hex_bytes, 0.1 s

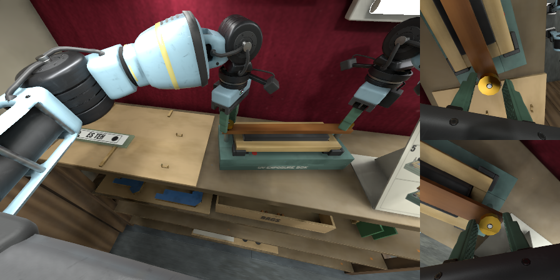R 396 294 344, 1 100 0, 77 -1 64, 40. L 52 296 341, -1 100 -1, -56 -1 -83, 41. Base. Camera 429, 0 73 68, 100 0 0

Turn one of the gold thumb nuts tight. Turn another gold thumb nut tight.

8008008008057FA589A3880080080080A7FD5B0A1A800800800
